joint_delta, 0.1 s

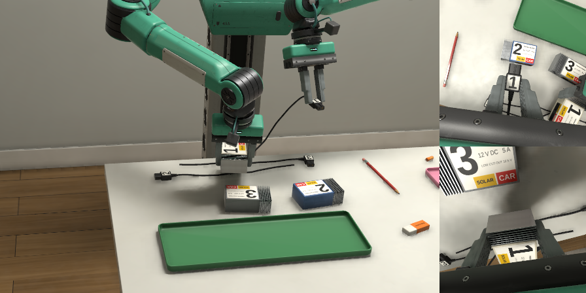R joints 85 19 -96 61 -79 91 -133, 689 -131 70, -26 2 -96, -10 -99 0, 60. L joints 105 20 -105 97 74 -79 93, 663 49 211, 46 11 -88, 24 -97 0, 21. Torso joints 571. Camera 2137 -403 865, -88 14 -46, 13 99 5

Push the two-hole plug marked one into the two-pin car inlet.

R501500500500500501500490 L489520510514491556375480
